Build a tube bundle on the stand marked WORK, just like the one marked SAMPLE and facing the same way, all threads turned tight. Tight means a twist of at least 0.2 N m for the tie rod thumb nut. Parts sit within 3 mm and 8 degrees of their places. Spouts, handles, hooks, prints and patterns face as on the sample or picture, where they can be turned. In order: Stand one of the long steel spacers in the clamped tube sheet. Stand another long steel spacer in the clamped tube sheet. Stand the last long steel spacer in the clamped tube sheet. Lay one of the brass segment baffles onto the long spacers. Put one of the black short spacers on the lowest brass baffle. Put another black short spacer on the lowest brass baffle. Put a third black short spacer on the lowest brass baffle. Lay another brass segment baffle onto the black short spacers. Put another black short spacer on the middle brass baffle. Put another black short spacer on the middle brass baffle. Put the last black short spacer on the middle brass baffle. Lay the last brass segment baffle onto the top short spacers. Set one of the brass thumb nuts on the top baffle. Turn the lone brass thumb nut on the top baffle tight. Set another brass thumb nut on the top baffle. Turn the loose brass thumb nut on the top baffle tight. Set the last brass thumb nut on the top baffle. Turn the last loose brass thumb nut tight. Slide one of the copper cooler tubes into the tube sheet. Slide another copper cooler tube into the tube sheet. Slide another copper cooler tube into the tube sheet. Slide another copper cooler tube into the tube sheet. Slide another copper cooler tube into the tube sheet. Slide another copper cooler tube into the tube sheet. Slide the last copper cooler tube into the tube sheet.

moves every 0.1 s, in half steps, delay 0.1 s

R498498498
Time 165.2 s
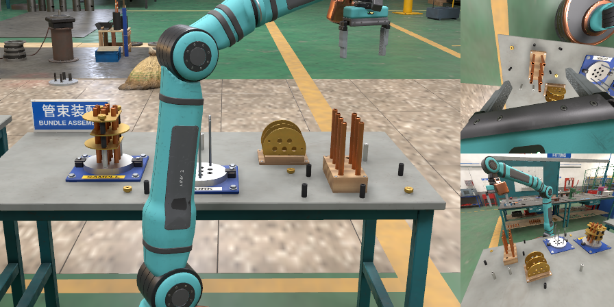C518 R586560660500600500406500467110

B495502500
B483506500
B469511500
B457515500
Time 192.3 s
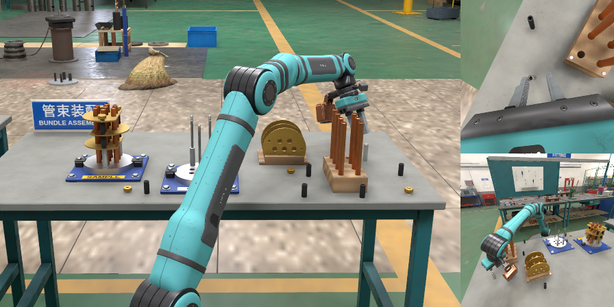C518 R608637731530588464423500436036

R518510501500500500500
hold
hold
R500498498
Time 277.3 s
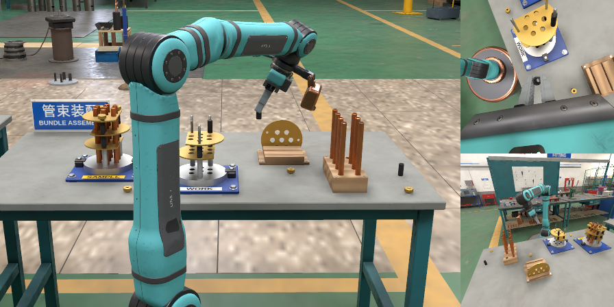C518 R514601676454589507517501599014

R366506555
R368504557
R367502559
R369500561
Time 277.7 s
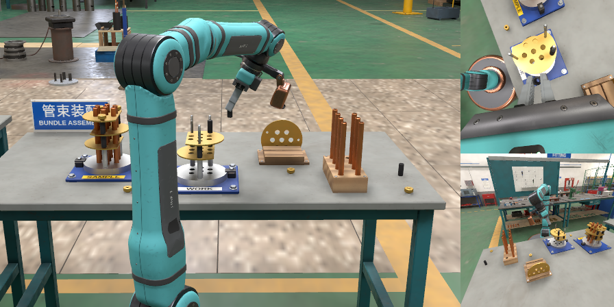C518 R493602685455589507517501599014

R372496564
R379492561
R403494553
R428498540
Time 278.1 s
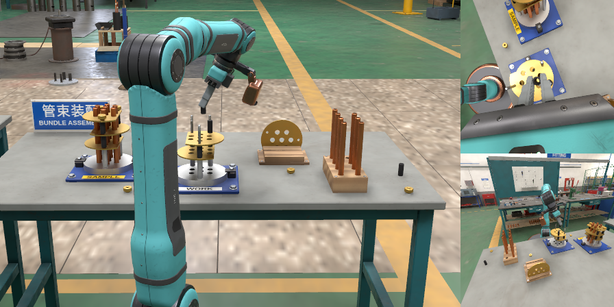C518 R473602695455589507517501599014

R457500523
hold
hold
R498498500
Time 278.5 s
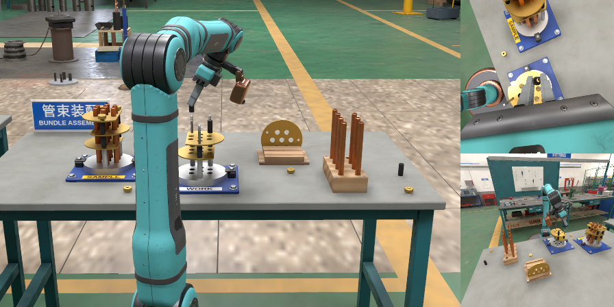C518 R466602699454589507517500599014

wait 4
R500498498
hold
hold
R500504498
R500510498
R500518498
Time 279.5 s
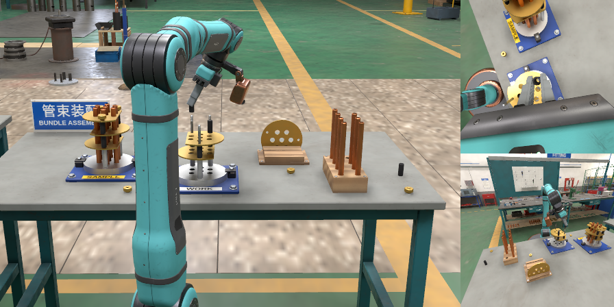C518 R466603699454589508517500599014

R500524498
R499534496502500500500
R499544496
R499558496502500498500
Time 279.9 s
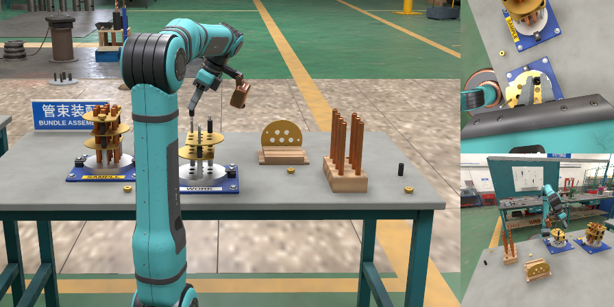C518 R467606699454588508517500599014

R498564498502500498500
R498556498
R500542498
R500524498
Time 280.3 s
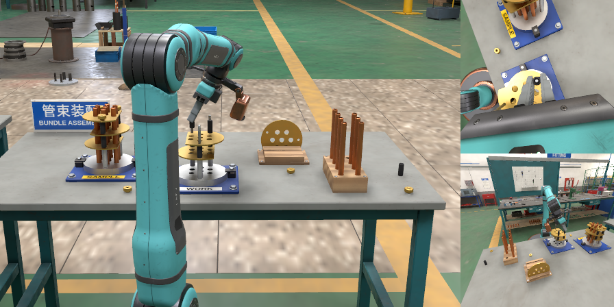C518 R466615699454588508517499599014

hold
hold
hold
R498498498
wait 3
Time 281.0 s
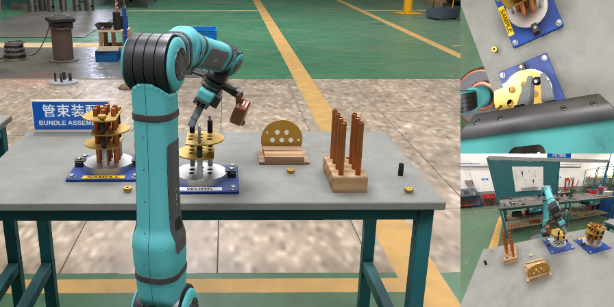C518 R466619699454589509517499599014

R498498498500500500512
hold
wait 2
R500490498
R500474498
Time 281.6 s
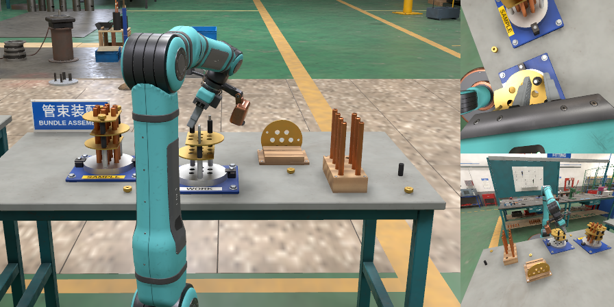C518 R466619699454589509517499599026

R502448498
R509414498
R525392496502498498510
R551386497502492498500
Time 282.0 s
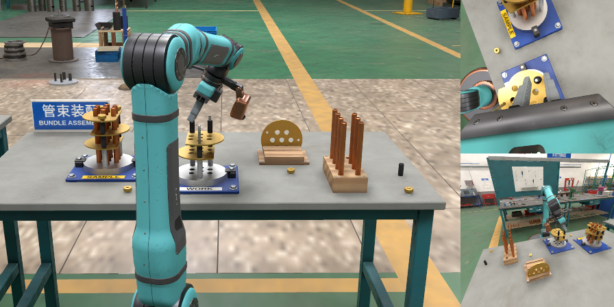C518 R467615699454589509517499599026

R580394496503488496500
R604410497505480495500
R620424498505474495500
R631440495507466493500
